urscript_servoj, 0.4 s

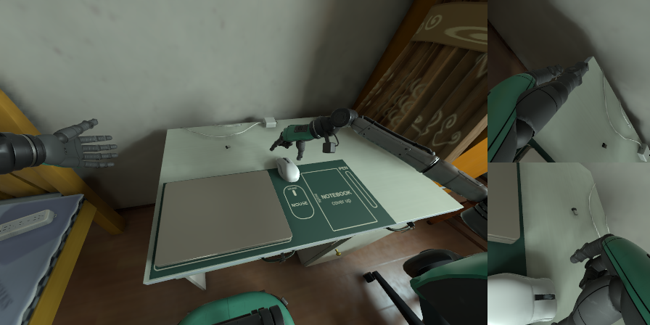R joints 51 65 -42 96 92 -54 -42, 564 -285 806, 15 -1 -99, 56 83 8, 62, tips 15 -6 124, 15 99 126, 7 44 74, -10 40 67, -21 39 60. L joints 23 55 -4 119 66 -60 114, 567 218 941, 41 -88 -25, -60 -47 65, 34, tips 69 -88 87, 32 -133 108, 6 -141 114, -21 -133 109, -46 -112 94. Torso joints 178. Base. Head -13 36. Camera 175 -20 1220, 65 -18 -73, -22 -97 5
servoj([0.8893, 1.1389, -0.7362, 1.6822, 1.5980, -0.9443, -0.7404]) # right
rq_move(90) # right
set_thumb([0.015, -0.006, 0.124]) # right
set_index([0.015, 0.099, 0.126]) # right
set_middle([0.007, 0.044, 0.074]) # right
set_ring([-0.010, 0.040, 0.067]) # right
set_little([-0.021, 0.039, 0.060]) # right
servoj([0.4068, 0.9634, -0.0680, 2.0817, 1.1449, -1.0397, 1.9952]) # left
rq_move(165) # left
set_thumb([0.069, -0.088, 0.087]) # left
set_index([0.032, -0.133, 0.108]) # left
set_middle([0.006, -0.141, 0.114]) # left
set_ring([-0.021, -0.133, 0.109]) # left
set_little([-0.046, -0.112, 0.094]) # left
set_torso([0.178])
set_base([0.000, 0.000, 0.0000])
set_head([-0.2252, 0.6210])

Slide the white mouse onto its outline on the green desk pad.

servoj([0.8583, 1.2419, -0.7714, 1.8569, 1.3527, -0.8260, -0.2070]) # right
rq_move(91) # right
set_thumb([0.015, -0.005, 0.124]) # right
set_index([0.015, 0.098, 0.126]) # right
set_middle([0.007, 0.044, 0.073]) # right
servoj([0.4088, 0.9648, -0.0662, 2.0837, 1.1459, -1.0420, 1.9972]) # left
set_index([0.033, -0.134, 0.106]) # left
set_ring([-0.021, -0.132, 0.109]) # left
set_little([-0.046, -0.111, 0.094]) # left
set_torso([0.177])
set_base([0.000, 0.000, -0.0001])
